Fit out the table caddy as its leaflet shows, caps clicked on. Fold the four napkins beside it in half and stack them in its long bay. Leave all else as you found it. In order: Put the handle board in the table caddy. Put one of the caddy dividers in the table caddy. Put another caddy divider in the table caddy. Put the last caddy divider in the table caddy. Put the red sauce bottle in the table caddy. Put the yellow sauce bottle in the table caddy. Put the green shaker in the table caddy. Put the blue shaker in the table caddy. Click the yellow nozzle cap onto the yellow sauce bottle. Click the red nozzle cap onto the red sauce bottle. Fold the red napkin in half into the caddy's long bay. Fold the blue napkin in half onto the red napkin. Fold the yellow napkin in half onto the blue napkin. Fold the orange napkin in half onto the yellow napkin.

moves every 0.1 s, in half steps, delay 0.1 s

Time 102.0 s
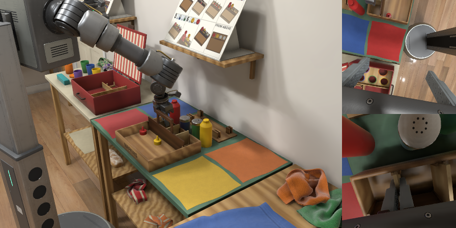C526 R487705625512599508555500417018e491615563 L410601653509598485416500446110e358503697

hold
hold
hold
hold
hold
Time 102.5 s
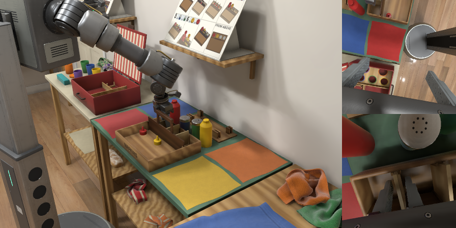C526 R487705625512599508555500417024e491615563 L410601653509598485416500446110e358503697

R501488502
R501474502499500498506
R504454503
R503444505502500499511
R505438518505500493500
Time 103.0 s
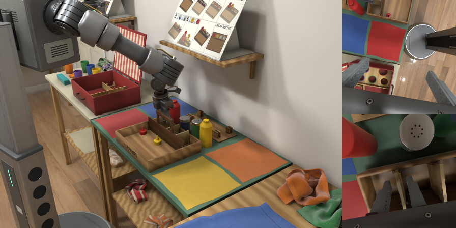C526 R488696626513599508555500417037e493612563 L410601653509598485416500446110e358503697

R504444529509502486507e514474518
R506450545514502479500e510478527
R508458553515502474506
R509464556517502473500
R513468559516502475500
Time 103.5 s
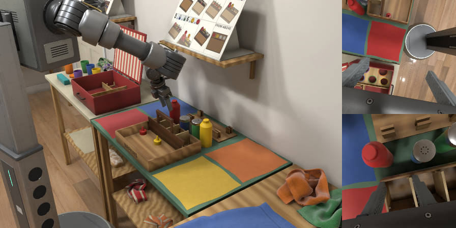C526 R490684637531593519554500416050e494608569 L410601653509598485416500446110e358503697

R522476558512502480500
R529486555508500485500
R528492544506500490500
R520494533505500493500
R511496517
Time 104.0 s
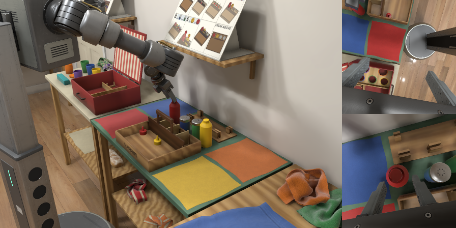C526 R496680650542587526553499415050e493608575 L410601653509598485416500446110e358503697

hold
hold
hold
hold
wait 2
R501504502
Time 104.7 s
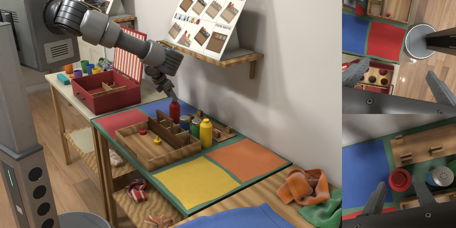C526 R496680650543587526554499416050e493608575 L410601653509598485416500446110e358503697

R504508503500500500497
R505510504
R505510504
R505508504
R506508503
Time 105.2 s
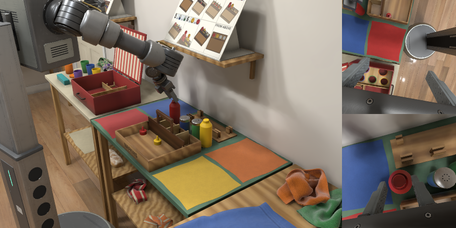C526 R497683651543587526553499416047e493608575 L410601653509598485416500446110e358503697

R506508503
R506510503501498502500
R505510504501498502497
R506508503
R506506503
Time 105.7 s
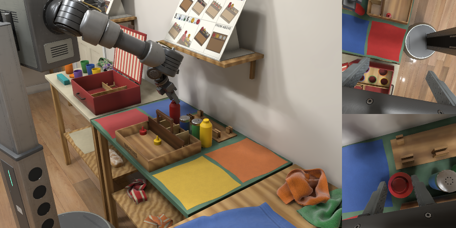C526 R499685652542587527554500416044e493609575 L410601653509598485416500446110e358503697

R504504503
R501502502
hold
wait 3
R500500500502500499493
hold
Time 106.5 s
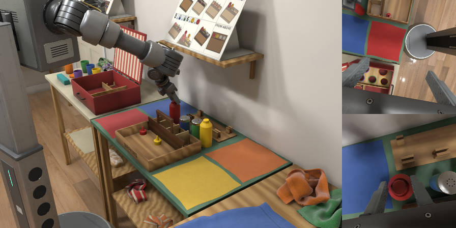C526 R500686653542587527554500416044e493609575 L410601653509598485416500446110e358503697

R500500500500500500500
R500498500500500500493
hold
R499504498500500500493
hold
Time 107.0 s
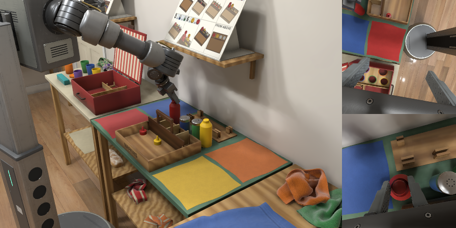C526 R500685652542586528554500416028e493609575 L410601653509598485416500446110e358503697

R500504500498500501493
hold
hold
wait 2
R496494497500500500500
R495484496
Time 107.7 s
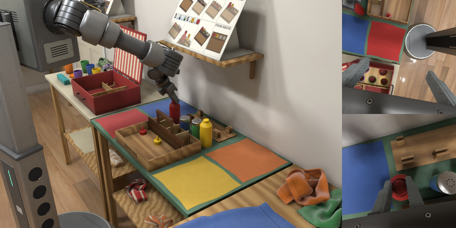C526 R500685653542587527554500416026e493609575 L410601653509598485416500446110e358503697

R496474497e507486501
R498472496
R496480497
hold
hold
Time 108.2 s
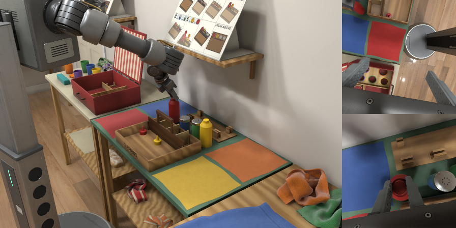C526 R499681652542587527554500416026e494607575 L410601653509598485416500446110e358503697

hold
R498492496500498500500
R495486496500496500500
R494476494500492500500
R494468492500490500500
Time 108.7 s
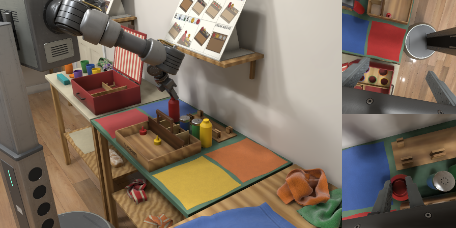C526 R498679651541587528556500417026e494606574 L410601653509598485416500446110e358503697

R494460489502488499500
R493458488502486499500
R492456484500484500500
R489460483500484500500
R484468479500486500500
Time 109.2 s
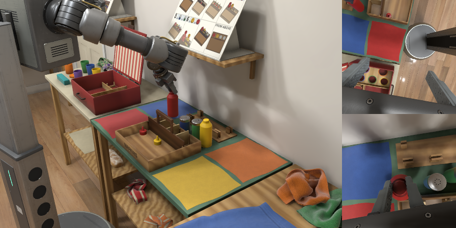C526 R497669648537587533566501424026e498601569 L410601653509598485416500446110e358503697

R475478475500488500500
R471486470500488500500e509488479
R467490468500488500500e510482481
R466494466500488500500e511478483
R464498467500490500500e508488485
